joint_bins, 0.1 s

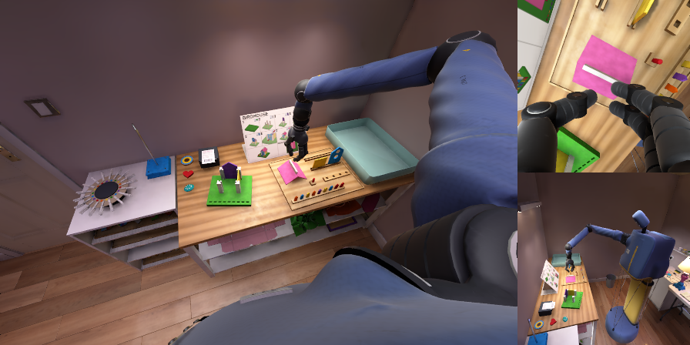R joints 98 56 -123 95 -64 2 -71, 736 -489 175, -2 0 -100, -94 -34 2, 17, tips 0 -21 176, 15 19 178, -15 19 178. Torso joints 859. Base. Head -22 50. Camera 129 -38 909, 59 -24 -77, -37 -93 0

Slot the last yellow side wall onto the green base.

126 133 128 122 130 129 133 29 128 128 128 128 128 128 128 128 128 129 128 128 128 128 128
